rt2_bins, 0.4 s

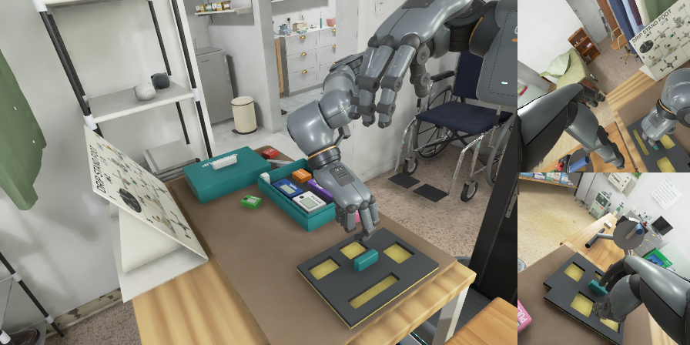R 598 -79 913, 0 2 -100, 3 100 2, 32, tips 17 22 123, 26 71 124, 6 71 124, -13 40 66. L 606 -9 1188, 0 0 -100, -100 0 0, 96, tips 17 13 122, 29 -106 123, 6 -107 125, -18 -107 121. Camera 953 249 1330, -39 -77 -50, -85 51 -13

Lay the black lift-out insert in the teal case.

0 132 156 119 123 127 127 165 128 128 128 128 128 128 128 128 128 128 128 128 128 128 128 128 128 128 0 128 128 128 128 128 128 128 128 128 128 128 128
